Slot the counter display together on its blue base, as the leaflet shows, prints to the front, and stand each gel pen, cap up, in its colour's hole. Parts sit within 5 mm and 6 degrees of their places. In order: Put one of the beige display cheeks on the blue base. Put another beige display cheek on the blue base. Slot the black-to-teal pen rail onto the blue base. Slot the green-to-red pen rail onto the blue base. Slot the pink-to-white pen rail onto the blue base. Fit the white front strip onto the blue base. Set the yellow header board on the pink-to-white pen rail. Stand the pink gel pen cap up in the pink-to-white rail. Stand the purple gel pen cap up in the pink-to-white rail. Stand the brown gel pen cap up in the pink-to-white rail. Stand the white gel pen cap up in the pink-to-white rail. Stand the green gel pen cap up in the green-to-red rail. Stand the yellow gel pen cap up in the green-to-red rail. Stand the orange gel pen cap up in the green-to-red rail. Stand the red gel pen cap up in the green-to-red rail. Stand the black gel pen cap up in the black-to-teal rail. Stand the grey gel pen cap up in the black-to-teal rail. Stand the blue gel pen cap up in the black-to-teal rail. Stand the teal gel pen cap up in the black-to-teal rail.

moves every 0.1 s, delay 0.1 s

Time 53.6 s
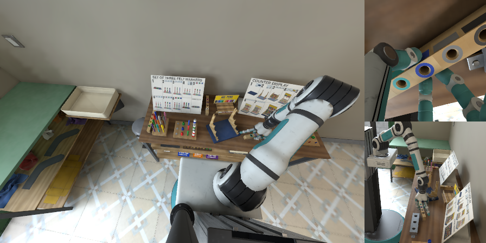C560 R642719348501600500517500401025t500479648i612464629m512517648r488517648l391465633e604571309

Rt500525485m488482487r512483488l504501503
Ri494502505m490483489r510484489l505502504
Ri494502505m492483490r507484490l504501503
Ri494502505r506483490l502501501
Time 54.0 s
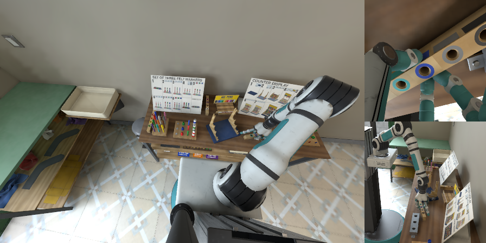C560 R642720348501600500517500401019t500481646i607465634m508515646r492515645l397467638e604571309

Ri494502504m493482490
Ri494502504r505482490l499500499
R499496500i495502503m494482489
R499490500i494502504r505482490l497499498
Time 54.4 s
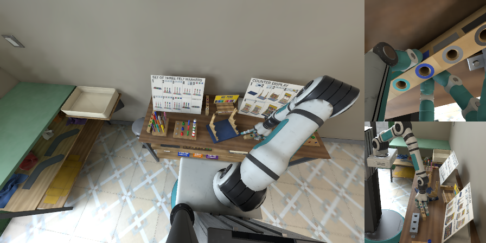C560 R642720348501600500517500401019t500481646i599468640m508515646r492515645l403469642e604571309

R499482499
R500476499i496501502m495481490r504482490
R499473498500499500500
R498473498500496500500m496481489
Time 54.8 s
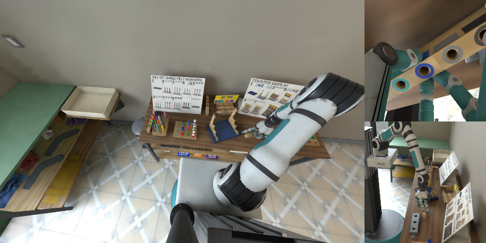C560 R642713348501600500517500401019t500481646i594470643m508515646r492515645l403469642e601566306

R495474497500492500500i498501501r504482490
R491475495500488500500
R488477493500481500500t500523485i497501501m497481489r503482490
R484482490500473500500
